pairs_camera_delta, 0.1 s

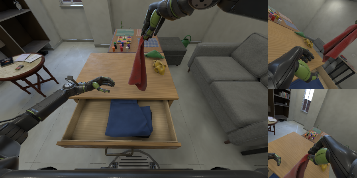R 44 -218 389, -37 44 82, -16 -90 41, 0, tips 15 36 125, 22 51 126, 5 51 127, -13 47 122, -27 49 109. L -143 -14 593, 93 37 -7, -35 77 -54, 46, tips 15 -16 124, 21 -77 125, 4 -78 126, -12 -77 122, -28 -80 109. Base. Head 0 50. Camera 1334, 0 -64 -77

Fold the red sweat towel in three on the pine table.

R: position x=+0 y=+0 z=+0 grip=-1 thumb thumb_x=+5 thumb_y=+40 thumb_z=-20 index index_x=-4 index_y=-22 index_z=-11 middle middle_x=+0 middle_y=-13 middle_z=-7 ring ring_x=+0 ring_y=+1 ring_z=+0 little little_x=+0 little_y=+0 little_z=+0 | L: position x=+0 y=+0 z=+0 grip=+1 thumb thumb_x=+0 thumb_y=+0 thumb_z=+0 index index_x=+0 index_y=+0 index_z=+0 middle middle_x=-1 middle_y=+1 middle_z=+0 ring ring_x=+0 ring_y=+0 ring_z=+0 little little_x=+0 little_y=+1 little_z=+0 | base forward=+0 left=+0 turn_left=+0.0
